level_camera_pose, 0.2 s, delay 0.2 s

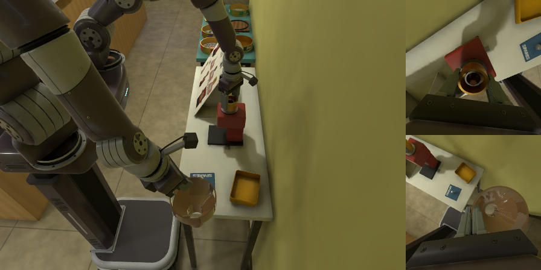R -57 511 323, 36 90 25, 55 1 -83, 6. L 92 658 794, 0 100 0, -68 0 -73, 58. Base. Camera 862, -2 73 68, 100 3 0
R486628331536590525555501417006 L523665449500600500432500427058 B500500500

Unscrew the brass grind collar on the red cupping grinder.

R486628331537590525555501417000 L523665449500600500484500401048
